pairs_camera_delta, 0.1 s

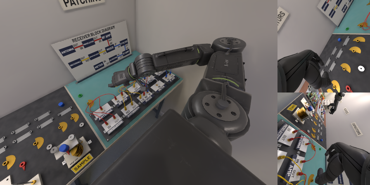R -99 -33 519, -17 23 96, -97 13 -21, 26, tips 13 13 91, 13 66 92, 5 37 63, -9 34 55, -18 33 50. L -513 184 349, -16 65 74, 45 72 -53, 12, tips 14 -22 90, 14 -57 92, 5 -36 62, -8 -34 55, -18 -33 49. Base. Head -42 53. Camera 1444, 0 -60 -80

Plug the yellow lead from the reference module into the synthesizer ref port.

R: position x=+4 y=-34 z=-33 rotation rx=-8.4 ry=+4.3 rz=+10.8 grip=+2 thumb thumb_x=+0 thumb_y=-2 thumb_z=-1 index index_x=+0 index_y=+1 index_z=+0 middle middle_x=+0 middle_y=+0 middle_z=+0 ring ring_x=+0 ring_y=+0 ring_z=-1 little little_x=+0 little_y=+0 little_z=+0 | L: position x=+0 y=+0 z=+0 grip=+1 thumb thumb_x=+0 thumb_y=+0 thumb_z=+0 index index_x=+0 index_y=+0 index_z=+0 middle middle_x=+0 middle_y=+0 middle_z=+0 ring ring_x=+0 ring_y=+0 ring_z=+0 little little_x=+1 little_y=+0 little_z=+0 | base forward=+0 left=+0 turn_left=+0.0
